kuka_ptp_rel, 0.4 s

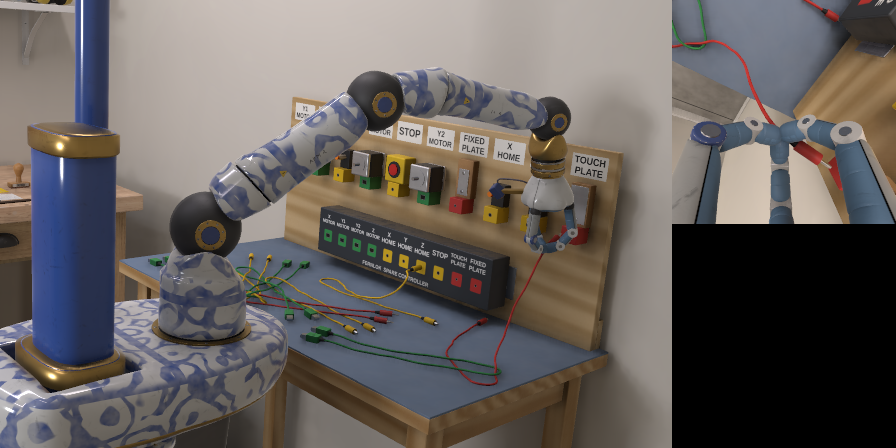R joints 25 45 2 54 5 70 -29, 650 -238 206, 21 2 -98, 98 7 21, 0, tips 0 -11 132, 7 -1 135, -6 -2 134. Torso joints 577. Base. Camera -678 -1105 582, 66 72 -23, 75 -66 7

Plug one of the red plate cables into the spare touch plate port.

PTP_REL {A1 -1.61, A2 7.94, A3 -1.08, A4 -15.13, A5 -1.46, A6 10.99, A7 2.45}
GRIP(15.4)
SET_thumb({thumb_x 0.0, thumb_y 3.4, thumb_z -3.0})
SET_index({index_x -3.5, index_y -1.5, index_z -5.5})
SET_middle({middle_x 3.5, middle_y -2.5, middle_z -5.5})
